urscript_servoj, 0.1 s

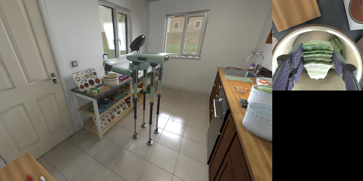R joints -59 110 72 100 72 106 62, 696 61 1003, 2 9 -100, 95 -31 -1, 52. Torso joints 603. Base. Camera -628 1330 1467, 47 -78 -41, -86 -52 -1
servoj([-1.0253, 1.9139, 1.2591, 1.7403, 1.2513, 1.8519, 1.0869])
rq_move(145)
set_torso([0.603])
set_base([0.000, 0.000, 0.0000])

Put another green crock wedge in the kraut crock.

servoj([-1.0100, 1.9107, 1.2584, 1.7367, 1.2583, 1.8501, 1.1230])
rq_move(170)
set_base([0.000, 0.000, 0.0001])
